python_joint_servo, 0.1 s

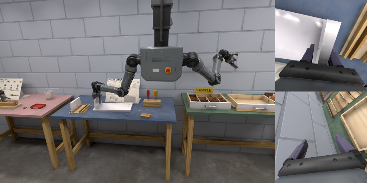R joints 28 42 16 91 48 -83 -145, 493 -759 454, 37 -75 -55, -79 6 -61, 94. L joints 8 18 70 80 -10 -99 -57, 221 715 68, 0 0 -100, -8 100 0, 46. Torso joints 518. Base. Camera -1341 -43 748, 93 17 -32, 17 -98 -4
right.servo_j([0.481, 0.732, 0.272, 1.592, 0.841, -1.451, -2.524])
right.gripper.move(0.094)
left.servo_j([0.136, 0.311, 1.226, 1.390, -0.172, -1.728, -0.991])
left.gripper.move(0.046)
torso.move(0.518)
base.move(0.000, 0.000, 0.000)

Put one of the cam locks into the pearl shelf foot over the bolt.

right.servo_j([0.479, 0.731, 0.273, 1.592, 0.842, -1.449, -2.524])
left.servo_j([0.154, 0.323, 1.226, 1.484, -0.181, -1.843, -0.997])
left.gripper.move(0.030)
